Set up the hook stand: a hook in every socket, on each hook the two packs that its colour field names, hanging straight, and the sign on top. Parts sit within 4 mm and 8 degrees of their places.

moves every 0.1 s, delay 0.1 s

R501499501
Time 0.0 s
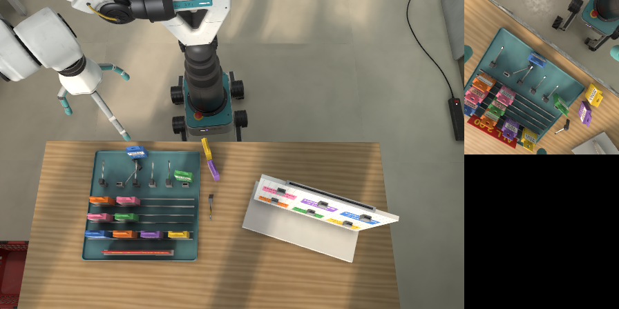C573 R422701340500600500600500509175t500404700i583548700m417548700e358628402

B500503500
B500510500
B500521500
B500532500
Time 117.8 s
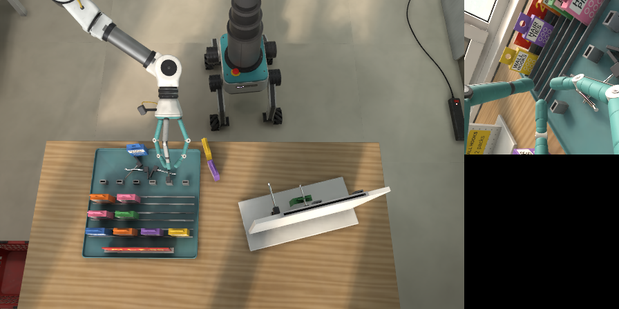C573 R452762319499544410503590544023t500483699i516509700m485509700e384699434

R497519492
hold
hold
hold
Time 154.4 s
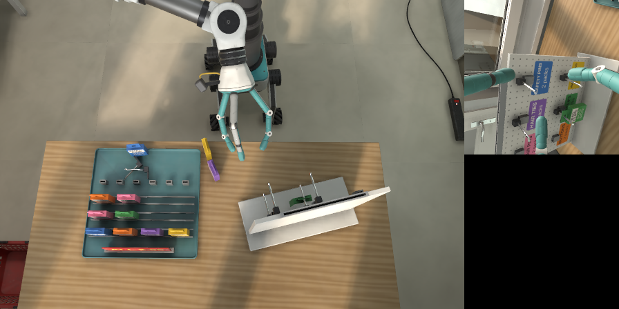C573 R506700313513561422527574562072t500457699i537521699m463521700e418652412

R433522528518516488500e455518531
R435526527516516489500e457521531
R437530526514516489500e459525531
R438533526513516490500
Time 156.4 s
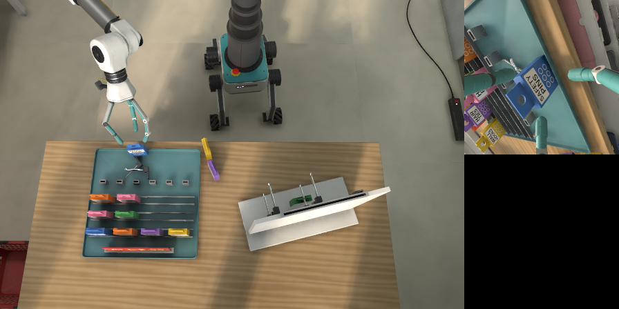C573 R421765345505583444582528550072t500457699i537521699m463521700e373698466

hold
R502505496
R503511492
R503515489
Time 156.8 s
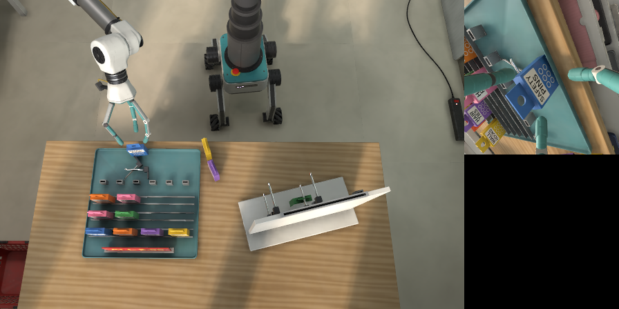C573 R422766344505583444582528549072t500457699i537521699m463521700e373698465

R503513490
R502509494
hold
hold
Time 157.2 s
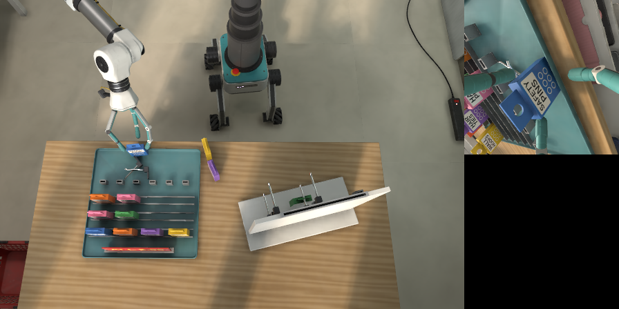C573 R422771341505583444582528549072t500457699i537521699m463521700e374697461

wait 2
Rt500505500i495497500m504498500
Rt500510500i491495500
Rt500505500i496497500m504497500
Rt500499500i496497500m500499500
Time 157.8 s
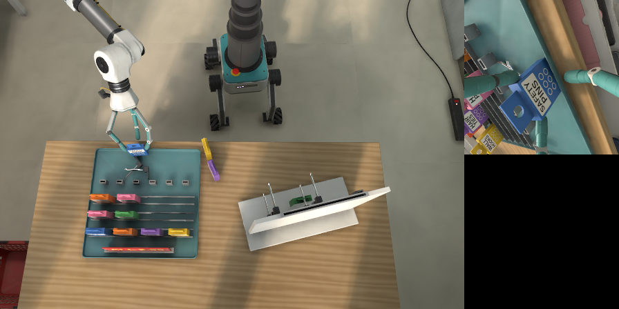C573 R422771340505583444582528549062t500463699i531518699m466520700e374697460

Rt500503499i497498499m506496499
Rt500507499i493496498m509495498
R501493501
R501483501t500507499i495498499m508494498
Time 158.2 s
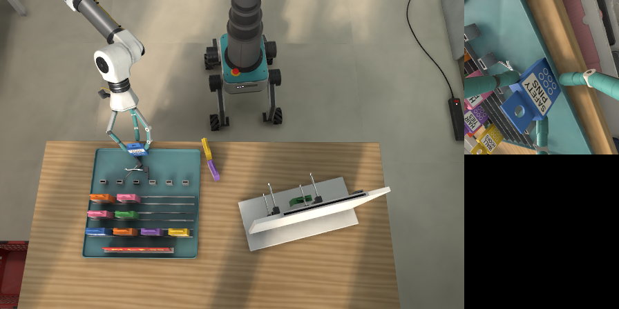C573 R422771340505583444582528549056t500464699i526514698m468520699e374697460

R509471499m506492499
R522461495
R540458488500498501500m505491499
R555461483
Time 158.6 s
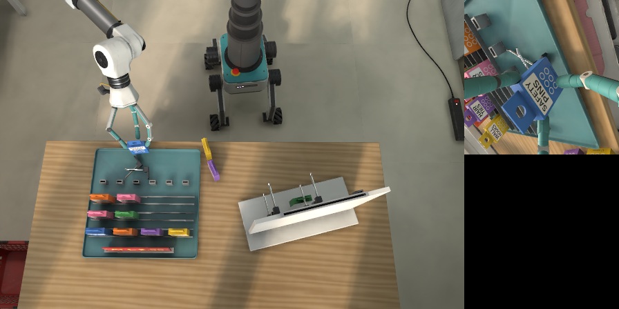C573 R426762339505583444582528549053t500465699i522513698m469521699e374695459

R566466480501497500500
R571468479501497500500
R572469479500497500500
R572469479500497500500
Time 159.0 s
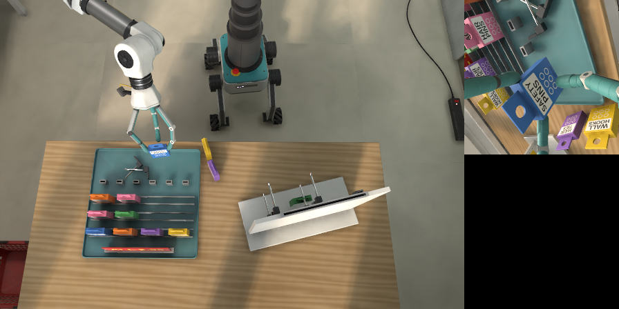C573 R447750332507583445580528552053t500465699i522513697m468520699e380687443

R571469479500497500500
R571469479500497499500e540473452
R571469479499497499500e544472455
R571469479499497500500e547471458
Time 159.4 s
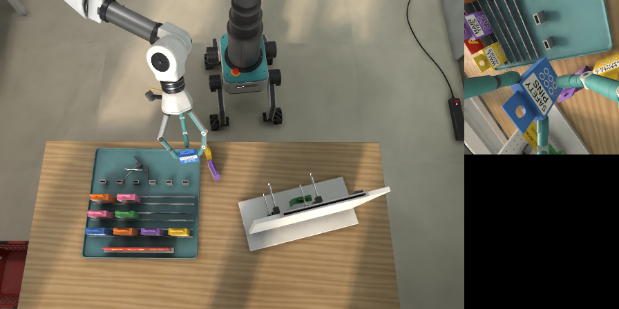C573 R471741324509583446579528555053t500465699i522513697m468520699e393677424

R571468479499497500500
R571469480500497500500
R571470480500497500500m505491498
R571470479499497500500e557482469
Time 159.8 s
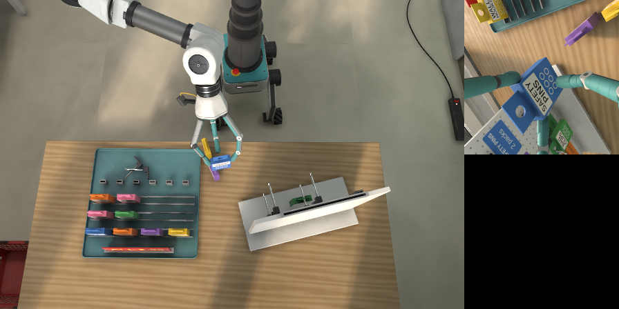C573 R495730316510583446577528558053t500465699i522513697m468520699e410667410

R567471478499497500500e557482474
R559474478499497499500
R545480477
R528489475
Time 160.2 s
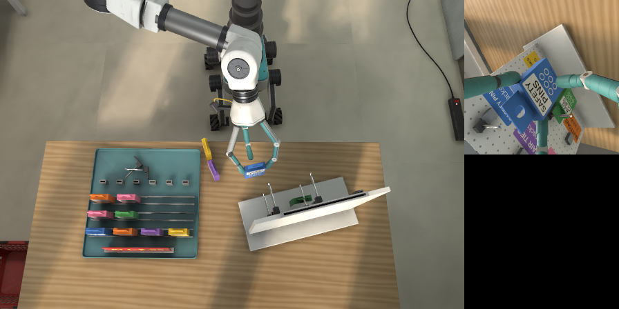C573 R517721308512583446575528560054t500465699i522513697m467520699e430660400

R514495478
hold
R502498496
hold
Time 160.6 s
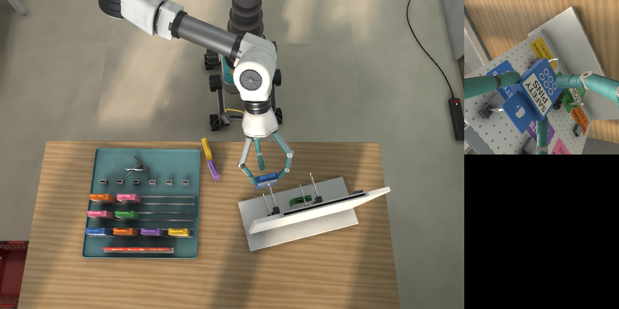C573 R522720302513583446575528560054t500465699i522513697m467520699e439661396

hold
hold
hold
R501499494501500501500
R502500487501499502500
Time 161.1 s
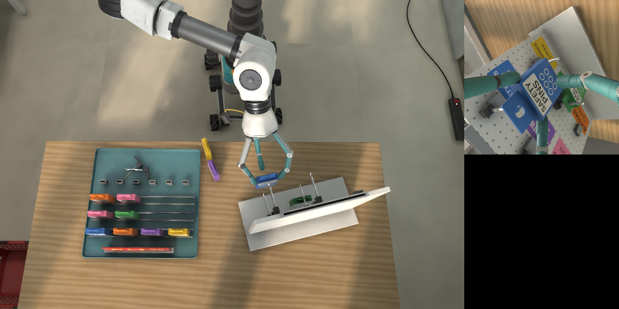C573 R522720301513583446575528560054t500465699i522513697m467520699e439661396

R504502482501499502500
R506504481
R506503479
R507502478e522505492
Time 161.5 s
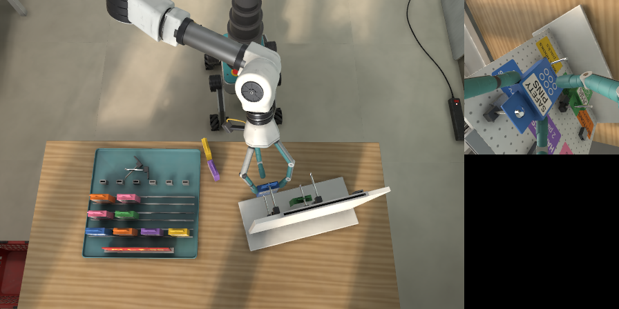C573 R523721295512584447574528561054t500465699i522513697m467520699e443662394

R507502479500501500500e522507492
R506502482e520506493
R504501489
R502500495
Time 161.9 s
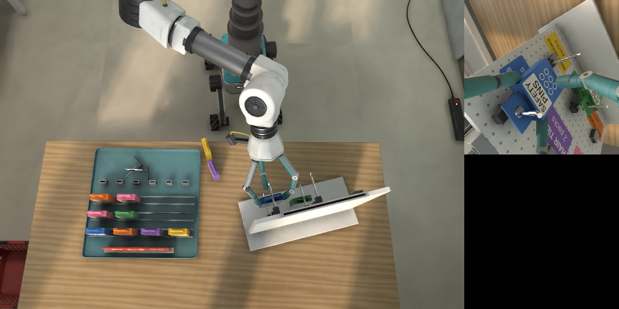C573 R525722288512584447574528561054t500465699i522513697m467520699e451664391

hold
hold
Rt500505499m504493499
Rt500502500m501498500
Rt500499500i501500500m499500500
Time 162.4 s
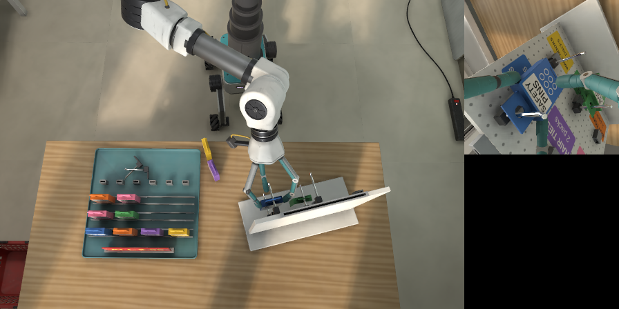C573 R525723287512584447574528561054t500464699i522513697m467520699e451664391

Rt500498500i501501500m499500500
Rt500498500i502501500m499501500
Rt500498500i503502500m498501500
Rt500495500i507504501m495502500
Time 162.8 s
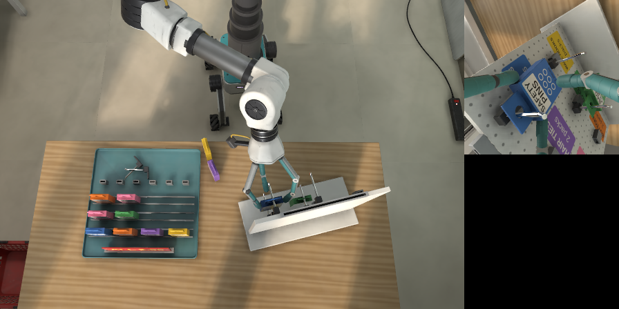C573 R525723287512584447574528561057t500462699i523514698m466521699e451664391

Rt500495500i511506501m495502500
Ri510506501m498501500
Ri507504501m501499500
hold
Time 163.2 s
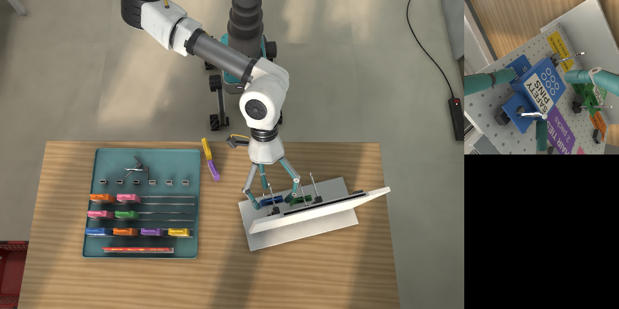C573 R525723287512584447574528561072t500457699i534520699m461523699e451664391

hold
R500499508
R498499516
R494499527
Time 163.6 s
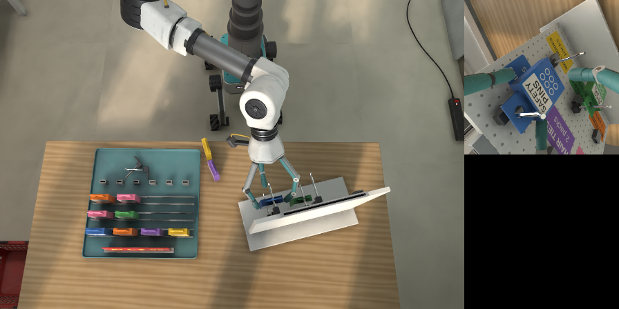C573 R525723289512584447574528561073t500457699i537522699m462522699e450664392

R492498535
R492498536e474494509
R494498532e478494509
R496499521e488496505
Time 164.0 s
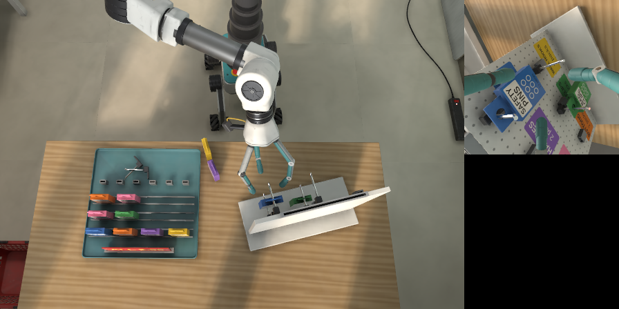C573 R522722299512584446574528561073t500457699i537522699m462522699e442662394

hold
hold
hold
hold
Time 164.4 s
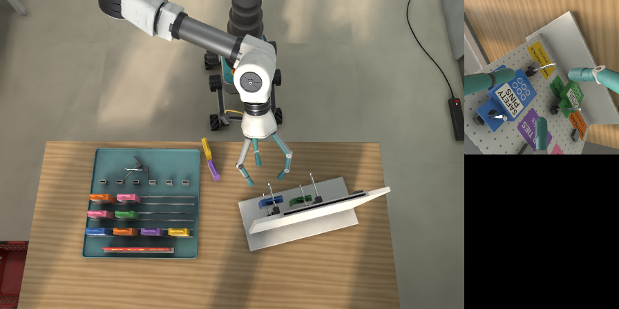C573 R521723302512584447574528561073t500457699i537522699m462522699e439661396

hold
R493502503501504497500t500505500i495497500m505497500
R484506504503508492500t500511500i491494500m510495500
R468512506507514485500t500511500i490494500m510494500
R456517508509519478500t500511500i490494500m510494500
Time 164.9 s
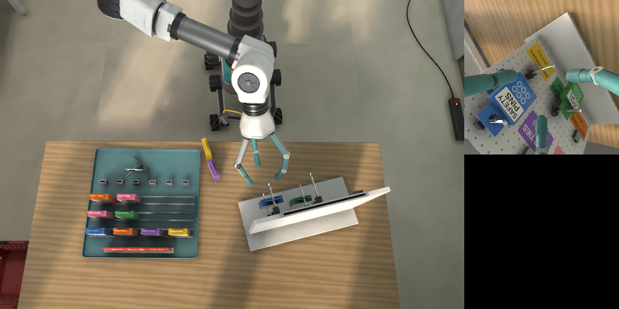C573 R519724303512584447577525558063t500463699i532519699m467519699e437662396

R445521510512524474500t500511500i490494500m510494500e442524521
R439525512515528471500t500501500i498499500m502499500
R437525512517529471500t500505499i493496498m507496498
R436526512519529471500t500504500i497498500m503498500
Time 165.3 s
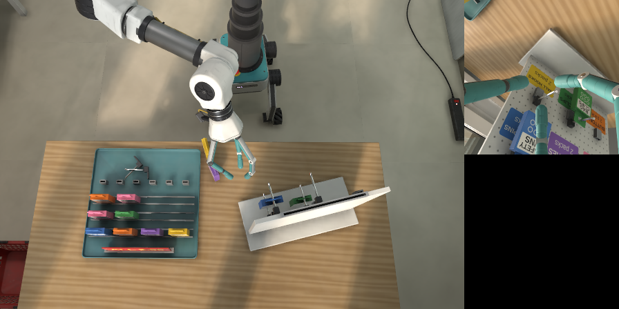C573 R503731306523585453593495537037t500475699i521512699m478512699e419669403

R436527512520529472500t500503501e453528531
R436527512521529473500t500499501i501501501m499501501e459525531
R436526512523529474500t500504499i494497499m506497499e465521530
R436527512524529475500t500502500i499500500m501499500
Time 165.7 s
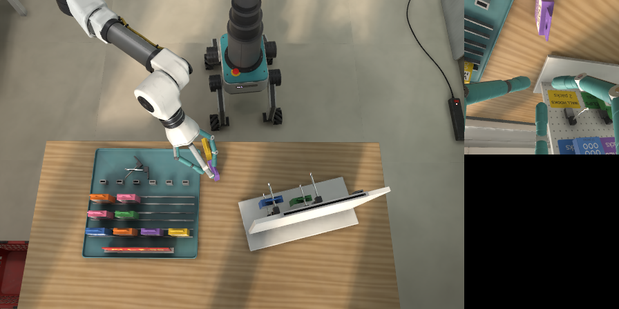C573 R479741311540584463589455494031t500477700i518511699m481511699e399681416

R436527511526528476500t500504499i496497499m504497499
R436527512527528477500t500499501i503501501m498501501
R436526512528527478500
R437527512529527479500e492516509
